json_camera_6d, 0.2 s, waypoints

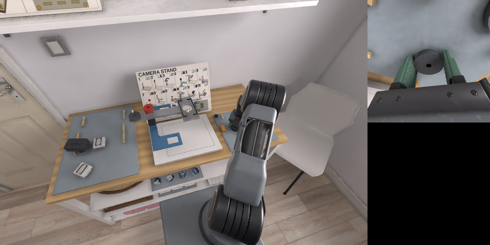R 304 26 912, -1 65 76, 82 44 -37, 49. Base. Head -15 50. Camera 737, 0 -64 -77
{"arm": {"position": [0.304, 0.026, 0.912], "rotation": [0.570, -0.622, 0.537, 0.822, 0.436, -0.367], "gripper": 0.049}, "base": [0.000, 0.000, 0.000], "head": [-0.261, 0.872]}

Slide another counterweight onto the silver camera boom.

{"arm": {"position": [0.295, 0.011, 0.892], "rotation": [0.570, -0.623, 0.536, 0.822, 0.436, -0.366], "gripper": 0.039}, "base": [0.000, 0.000, 0.000], "head": [-0.260, 0.872]}
